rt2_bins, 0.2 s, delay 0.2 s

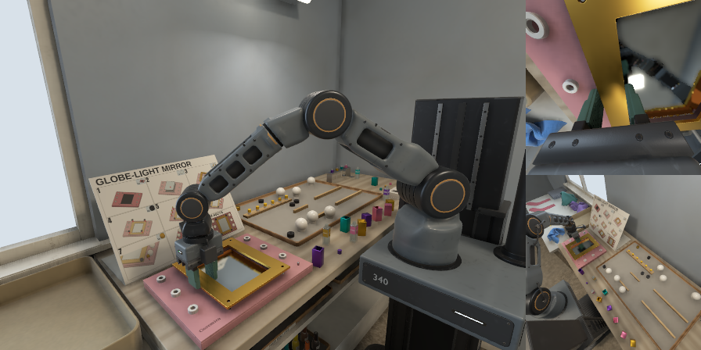R 477 -347 51, 0 1 -100, -100 -1 0, 36. Base. Camera 766 179 450, -66 -70 -25, -72 69 -3

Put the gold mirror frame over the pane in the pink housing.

0 129 128 123 128 128 128 255 128 128 128
